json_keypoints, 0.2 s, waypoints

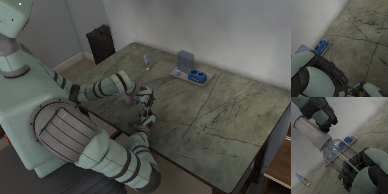R 426 84 73, 28 96 -1, 96 -28 -5, 0, tips -6 14 97, 16 28 66, 4 25 61. L 413 23 150, -1 2 -100, -100 -6 1, 1, tips 13 -34 103, 17 -48 105, 4 -48 105. Base. Camera -11 -693 887, 39 66 -64, 79 -60 -14
{"right": {"points": [392.0, -31.3, 73.8, 416.1, 86.7, 73.2, 435.2, 81.1, 72.1], "thumb": [-6.3, 14.0, 97.4], "index": [16.4, 28.3, 66.0], "middle": [4.0, 24.5, 60.6]}, "left": {"points": [413.9, 20.7, 270.2, 402.4, 22.6, 150.3, 423.7, 23.8, 150.1], "thumb": [13.2, -34.4, 102.7], "index": [17.5, -48.3, 105.0], "middle": [3.8, -48.3, 105.3]}, "base": [0.0, 0.0, 0.000]}

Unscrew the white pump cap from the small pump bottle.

{"right": {"points": [391.8, -31.7, 73.2, 414.9, 86.6, 73.5, 436.0, 80.4, 72.3], "thumb": [-5.9, 14.3, 97.6], "index": [17.3, 30.6, 58.5], "middle": [4.5, 26.7, 54.1]}, "left": {"points": [413.9, 21.2, 269.7, 402.3, 23.2, 149.8, 423.3, 24.5, 149.6], "thumb": [13.1, -33.4, 102.9], "index": [17.6, -48.3, 105.1], "middle": [3.2, -46.2, 104.4]}}
